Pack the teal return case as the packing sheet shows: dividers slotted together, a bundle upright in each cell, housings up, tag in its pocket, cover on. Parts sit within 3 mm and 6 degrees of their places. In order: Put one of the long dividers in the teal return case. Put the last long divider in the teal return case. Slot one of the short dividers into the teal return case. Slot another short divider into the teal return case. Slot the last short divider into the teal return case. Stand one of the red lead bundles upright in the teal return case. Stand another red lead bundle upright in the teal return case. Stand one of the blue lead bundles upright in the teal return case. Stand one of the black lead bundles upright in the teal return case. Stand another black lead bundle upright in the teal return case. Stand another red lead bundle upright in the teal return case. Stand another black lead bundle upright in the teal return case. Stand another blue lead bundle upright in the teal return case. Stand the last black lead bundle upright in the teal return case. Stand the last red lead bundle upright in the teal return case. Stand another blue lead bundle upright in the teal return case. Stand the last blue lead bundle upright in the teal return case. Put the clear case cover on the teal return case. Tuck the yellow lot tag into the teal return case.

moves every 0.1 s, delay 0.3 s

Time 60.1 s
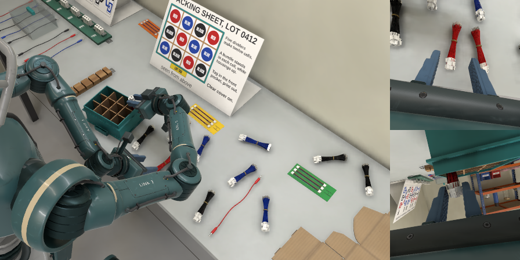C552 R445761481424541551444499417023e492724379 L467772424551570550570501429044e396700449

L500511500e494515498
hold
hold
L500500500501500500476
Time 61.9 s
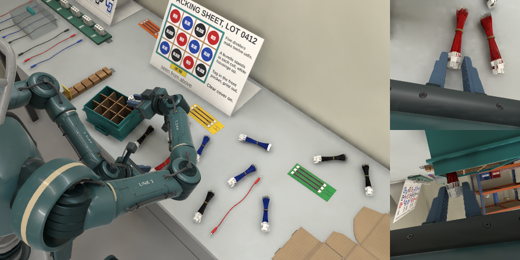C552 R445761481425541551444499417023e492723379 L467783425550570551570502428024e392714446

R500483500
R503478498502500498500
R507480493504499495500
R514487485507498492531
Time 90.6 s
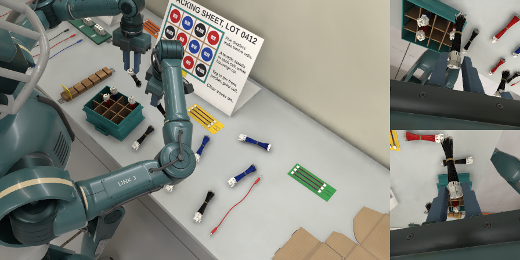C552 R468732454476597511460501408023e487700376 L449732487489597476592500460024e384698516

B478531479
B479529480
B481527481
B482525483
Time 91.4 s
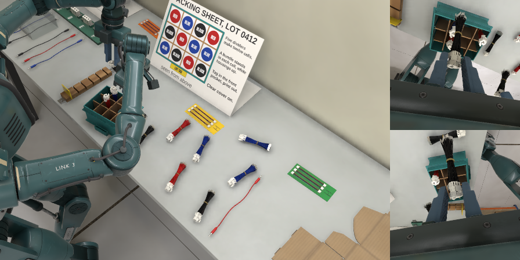C552 R448732461478597513449500414023e456700381 L433732496487597478586500449024e372698533

B492511492
B494508495
B496505497
hold
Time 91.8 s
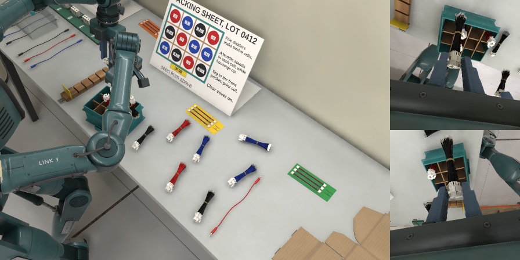C552 R443732463478597514446500416023e448700383 L430732499486597478584500446024e369698538

hold
hold
hold
hold
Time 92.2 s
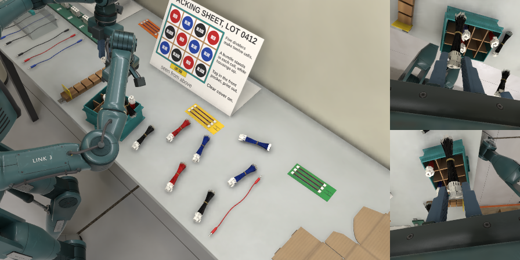C552 R441732464478597514445500417023e445700384 L428732500486597478583500445024e368698540

L492502492494500504500
L484505484488500508500
L481507483485500510500
L482509484485500510500
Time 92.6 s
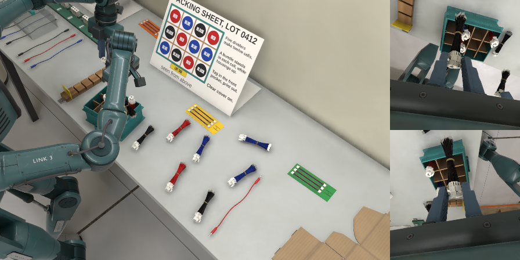C552 R441732464478597514445500417023e445700384 L428732500485597478583500445024e368698540

L486514488487500509500
L491520491490501507500
L496527496
L499531498498500501500
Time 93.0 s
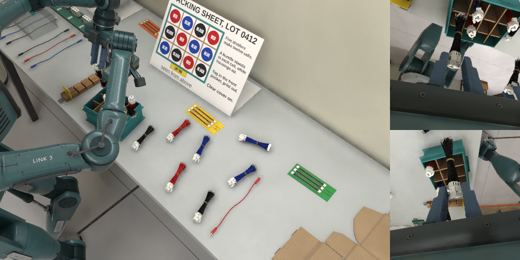C552 R441732464478597514445500417023e445700384 L420735493473587460583500445024e365701540

L500532500
L500532500
L500531500
L500528500
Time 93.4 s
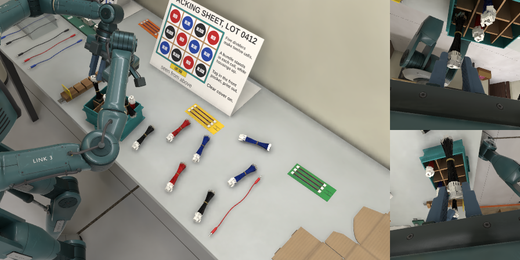C552 R441732464478597514445500417023e445700384 L418746491467581451583500444024e364706539

L500517500
L500506500
hold
hold
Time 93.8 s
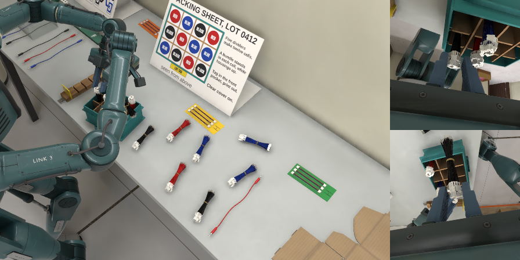C552 R441732464478597514445500417023e445700384 L418758491467581451583500444024e364710538

L502501501
hold
L502501501
hold
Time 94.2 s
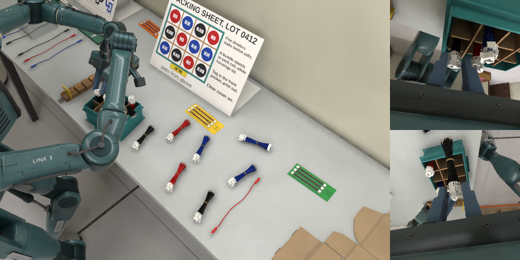C552 R441732464478597514445500417023e445700384 L418761491467581451583500444024e364711538

hold
L500500500500500500500
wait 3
L500500500500500500510
L500500500500500500505
hold
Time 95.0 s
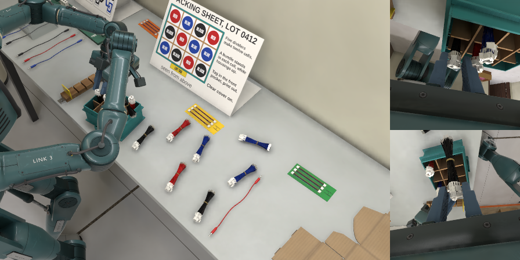C552 R441732464478597514445500417023e445700384 L418761491466581451583501444024e364711538

hold
R498501500502500502500 L500496500
R494504501506500508500 L501486501501500499500
R491506502509500513500 L502478502503500498500
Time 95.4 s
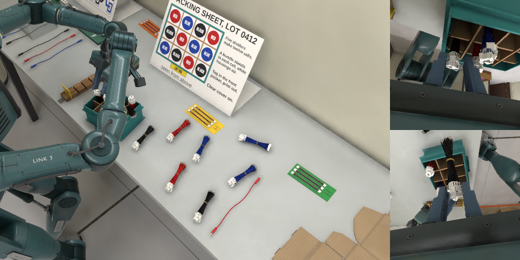C552 R441732464478597514445500417023e445700384 L418761491466581451583501444029e364711538

R490508502510500515500 L502478503506499496500
R491508502510500515500 L502482506509498494531
R493508502510501514500 L503486511513498493500
R494510502509501514500 L505489515515497492500
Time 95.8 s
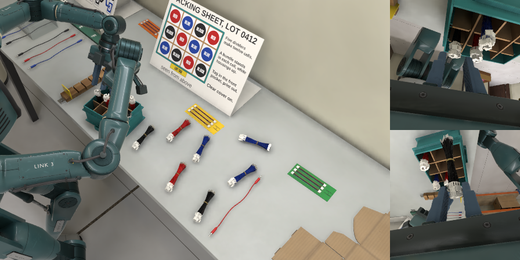C552 R438733465465591523445500417023e445705381 L419754491468583454583501444029e364709538

R496511502509500514500 L505491517515497491500
R498515502508500511500 L505493519515497491500
R499523500504500505500 L506494520515497491500
R499530499 L506494520515497491500
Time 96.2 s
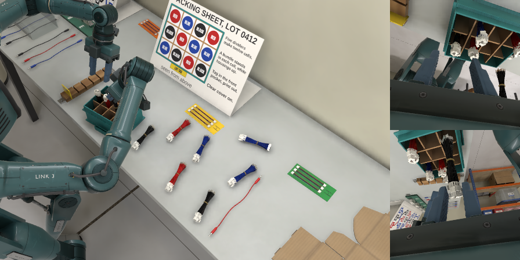C552 R435737466447577536444500417023e443715377 L420748497480594471585502448056e362704540

R500533500 L505495520515497490500
R500533500 L505495520515497490500
R500532500 L506495520514497490500
R500527499 L506495520514497490500
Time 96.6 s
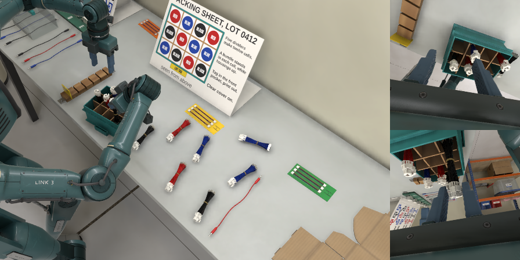C552 R435746466441570540444500417023e440722375 L422746504493599490588501452060e359701542

R500514499 L506496521514497490500
L505496518512498491500
L502498509507499495500
hold
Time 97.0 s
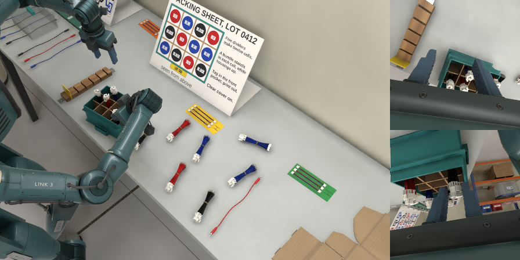C552 R435761466441570540444500417023e437727375 L425744515510598515590498457060e355698543

L500500500
hold
R500500500500500500510
R500500500500500500505
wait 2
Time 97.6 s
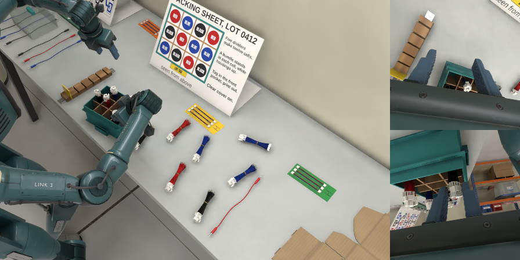C552 R435761466441570540444500417023e437727374 L426743518516596524590496458060e353697543

hold
hold
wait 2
R500496501
R500486501
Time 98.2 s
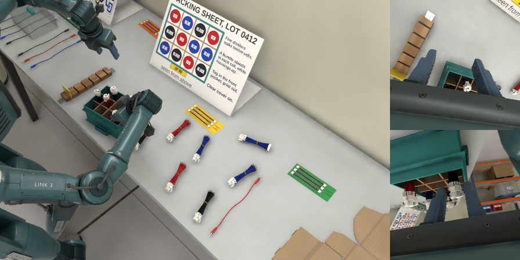C552 R435761466441570540444500417028e437727374 L426743518516596524590496458060e353697543

R502478498500500499500 L504500495501501499500
R506479492502500497500 L514500482504502497500
R513485484504500493531e505499481 L523501470506503496500
R524494471506499489500e504503467 L529503463508504494500
R531500461508499486500 L531504460509504493500e549515481
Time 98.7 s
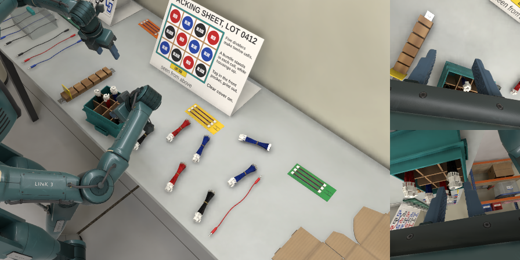C552 R435757466441571540444500417028e438725374 L426743518516596524590496457060e354698543

R533503458508499484500 L531506459509504493500
R532504458507499484500 L531508460510504494500
R532506458507499483500 L530511461510504494500
R533507458506499483500 L530512461509504494500
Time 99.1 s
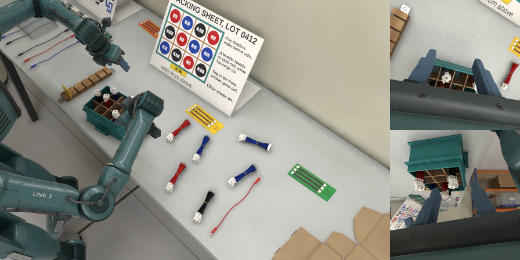C552 R443752456451575545445514418048e440725360 L437744505524591533588494452060e372705537

R533507458505498483500 L529514461509504494500
R533506459505498483500 L529516461510504494500
R533507458504499483500 L529517462510504494500
R533507457504499482500 L529518462510504494500
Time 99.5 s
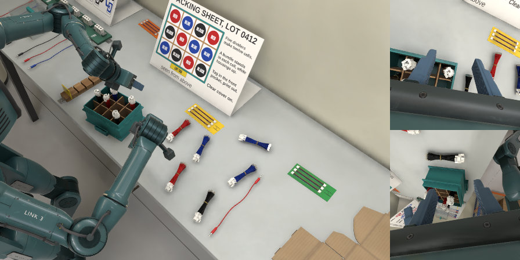C552 R459754435473579555454539420059e438725340 L452749485535581546584495446060e392711523

R533507458503499482500 L528520463510504494500
R533506459502499483500 L526521465510504495500
R533507458502499482500 L524521468509503496500
R533507457501499482500 L518517476507503497500
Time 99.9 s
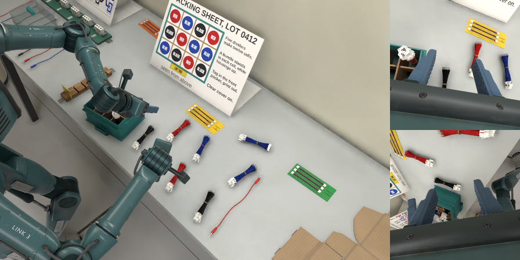C552 R474757417493580560469555423059e433724324 L465756468545570556580497440060e406715504

R532507457501499482500 L509509488503502498500
R532506459500499482500 L502504498
R529505462499500484500
R523504471497494483500
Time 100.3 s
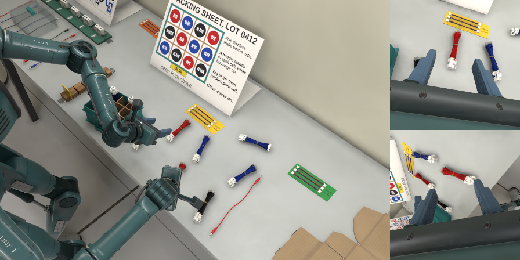C552 R489760398514577563486564425059e426722312 L475764454552558563577500436060e413719486

R512503485491479476500
R503501496485468470500
R499500500483464468500
R499500501483463468500
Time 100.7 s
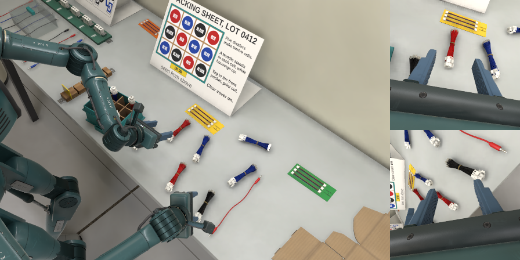C552 R502763382531571563507564424059e421721306 L476765454553557563577500436060e413719485

R500500501483462468500
R500500500485468473500
R500500500492483486500
hold
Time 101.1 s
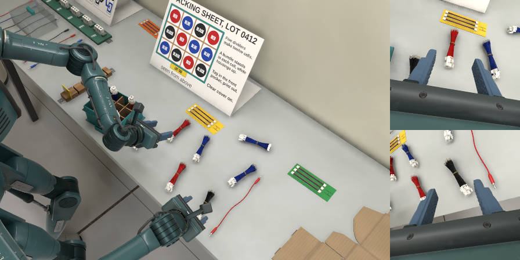C552 R502763381533571563562534429059e421721305 L476765454553557563577500436060e413719485

hold
R500515506501500500478 L506512508500500500478
R501531512 L511524515501501500500
R501538510 L509531514
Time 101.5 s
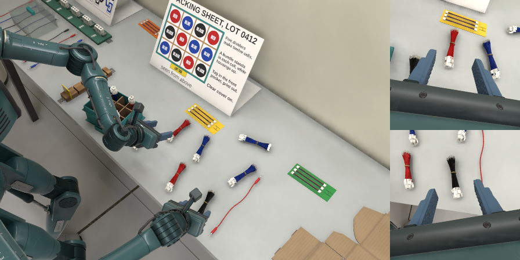C552 R502763381532571563589500454059e421720306 L476765454553557563577500436060e413719485

R501535505501500500500 L505532508
R500529502 L502528503
R499522500 L500522500
R500512499 L500512500
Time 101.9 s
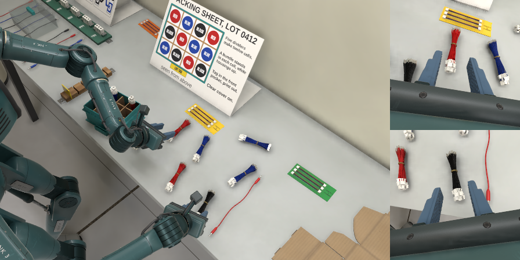C552 R503772385532570564589501455042e422725310 L479772458553557563576501435042e411722485

hold
L500500500
R500499500500500500476 L500500500500500501476
hold
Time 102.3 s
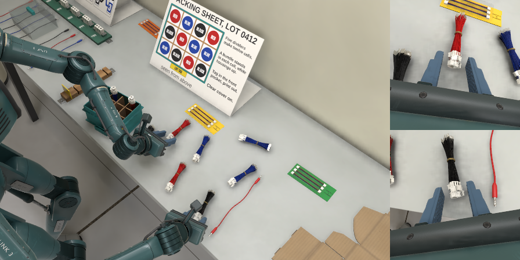C552 R503784385532570564589501455037e421729313 L480783460553557563576501435038e409726482

hold
hold
hold
hold
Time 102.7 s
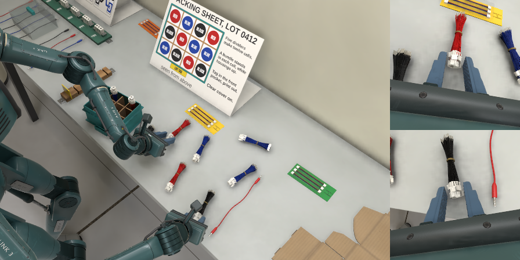C552 R503784385532570564589501455028e421729313 L480783460553557563576501435028e409726482

R498486502500502503500 L499486501498500501500
R496473505500505507500 L496473503496500503500
R491470512499508511500 L490468511492500506500e500482532
R485474519499510514500 L483469519488499508500e494481542
R482477524499511515500 L478471525486499509500
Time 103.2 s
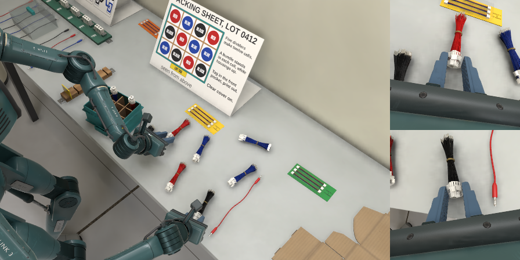C552 R503783385532570564589502454023e421728312 L480783459552558563576501435024e410725484

R481479526500511515500 L475473528486499510500
R481481527499512515500 L474475529486498511500
R481482528498512515500 L473477530486498511500
R480483528498513515500 L472478531487499511500
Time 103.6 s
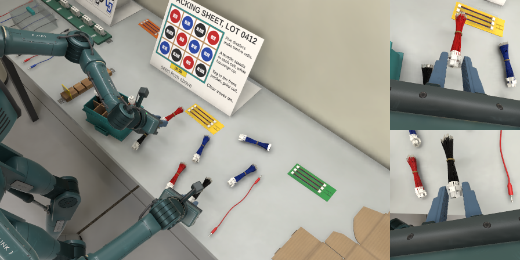C552 R497769393526577559579518442023e425723312 L473767467545573551576498436024e407717501

R479485528498513514500 L472479531487499511500
R479485528498513513500 L471480530486498511500
R479485529497513514500 L471480531486498512500
R479485529497514514500 L471480532486499512500
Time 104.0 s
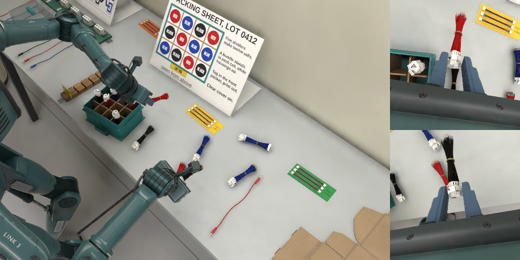C552 R488761405517583552561532428023e430722318 L461757479531588534578497438024e396712519

R479486529496514513500 L470480532487499512500
R479486529496513512500 L470481531487498512500
R479486529496514512500 L471481531487498512500
R479487529495514512500 L471481531487498512500
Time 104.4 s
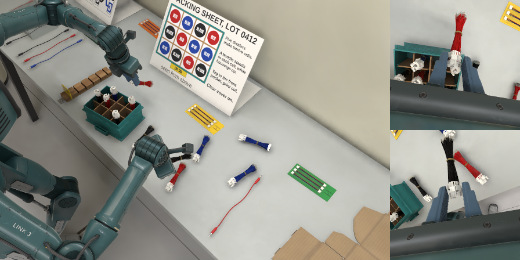C552 R478754417510588546538539416023e436722328 L448748493515598514580496440024e382706532

R479486529495514512500 L471481531487498511500
R479486529495515511500 L473482529488498511500
R479487529494515510500e505497538 L476484525490499510500
R479488529494514510500 L486490514494500506500
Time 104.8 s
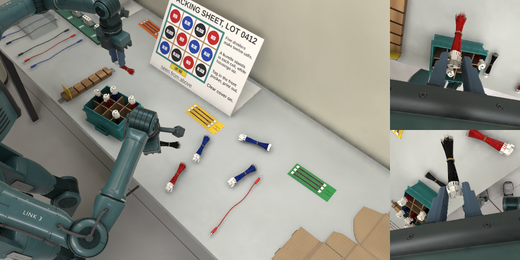C552 R469748430501593538512538408023e442721342 L435739506498600494582498443024e369700539

R479487529494514510500 L495498505498500502500
R479487529493515510500e504483535 L500500500
R479487530493515509500e506474531
R479487529493515509500e503475531
